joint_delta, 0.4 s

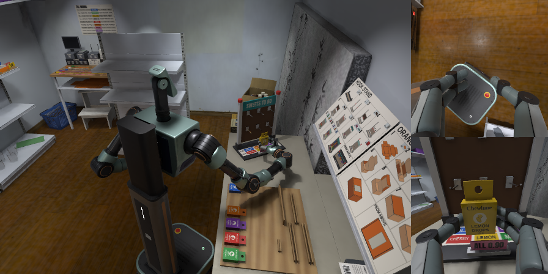R joints 25 26 65 108 -70 3, 649 -251 910, 52 85 -8, 86 -52 1, 50, tips 0 -33 145, 12 34 146, -12 34 146. L joints -55 10 133 0 -99 -142, 53 292 672, -34 14 -93, 82 52 -22, 39, tips 0 29 146, 12 -28 146, -12 -28 147. Torso joints 642. Base. Camera -678 -848 1878, 65 53 -55, 62 -79 -3

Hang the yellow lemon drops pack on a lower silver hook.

R556466397477481448485t500516496i500486497m500485497 L499500500500501500501t500500500i500500500m500500500
